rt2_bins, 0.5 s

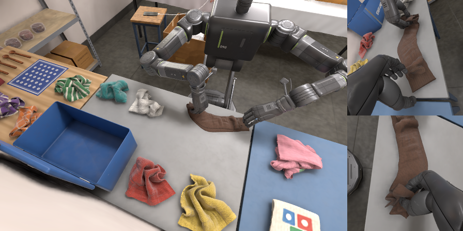R 444 -125 827, -28 -37 -89, 53 71 -46, 0, tips 16 44 122, 21 59 125, 4 57 125, -13 53 122, -27 55 109. L 478 160 851, 0 0 -100, -26 97 0, 55, tips 14 -12 125, 21 -82 125, 4 -82 126, -13 -82 122, -28 -85 109. Base. Camera 964 -108 1514, -53 -14 -84, -25 97 0

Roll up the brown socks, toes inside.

0 132 134 122 92 155 126 255 128 128 128 128 128 128 128 127 127 128 128 128 128 128 128 128 128 128 128 128 128 108 128 128 128 128 128 128 128 128 128 128 128 128 128 128 128 128 128 128
